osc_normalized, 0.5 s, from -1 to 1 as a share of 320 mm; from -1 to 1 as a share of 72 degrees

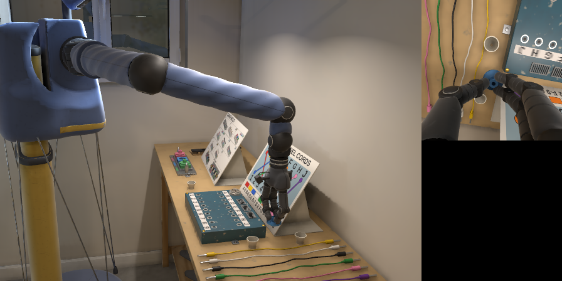R 544 -930 960, 0 -1 -100, 12 99 -1, 8, tips 0 -16 176, 15 15 178, -15 14 178. Base. Camera -225 -1920 1566, 45 85 -27, 89 -46 2

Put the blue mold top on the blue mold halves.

[0.011, 0.417, 0.062, 0.000, -0.001, 0.006, 1.00, 0.000, 0.003, 0.000, 0.000, -0.003, 0.000, 0.000, 0.000, 0.000, 0.000, 0.000, 0.000]
